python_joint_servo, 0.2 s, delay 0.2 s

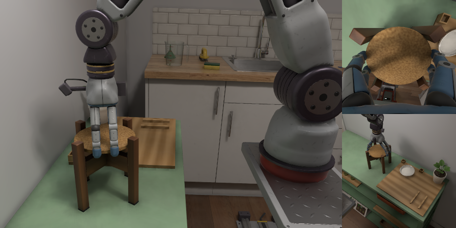R joints -1 22 117 0 41 77, 753 10 155, 0 0 -100, 25 -97 0, 126, tips 19 -75 145, 18 74 146, -18 74 146, -18 -76 145. Torso joints 408. Camera 599 613 451, 0 -93 -36, -100 -1 3
arm.servo_j([-0.021, 0.386, 2.047, -0.002, 0.713, 1.343])
arm.gripper.move(0.126)
arm.move_thumb(0.019, -0.075, 0.145)
arm.move_index(0.018, 0.074, 0.146)
arm.move_middle(-0.018, 0.074, 0.146)
arm.move_ring(-0.018, -0.076, 0.145)
torso.move(0.408)

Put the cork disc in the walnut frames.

arm.servo_j([-0.021, 0.404, 2.055, -0.002, 0.687, 1.342])
arm.gripper.move(0.118)
arm.move_thumb(0.018, -0.058, 0.150)
arm.move_index(0.019, 0.052, 0.152)
arm.move_middle(-0.017, 0.051, 0.152)
arm.move_ring(-0.017, -0.047, 0.152)
